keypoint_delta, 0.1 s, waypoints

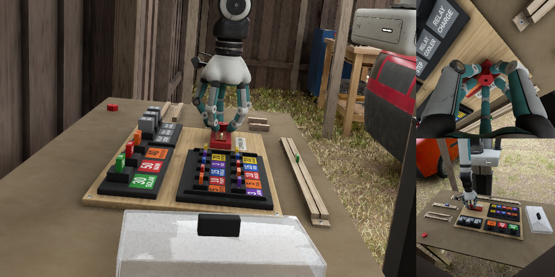R 51 246 1044, 0 100 0, 98 0 -20, 38, tips 0 -27 147, 26 -8 146, 16 22 147, -16 22 147, -26 -8 147. Base. Camera 1153, 2 26 96, 100 -8 0

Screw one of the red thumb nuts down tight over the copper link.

R501500501498500494499501503t500499500i500500500m500500500r500500500l500500500 B500500500
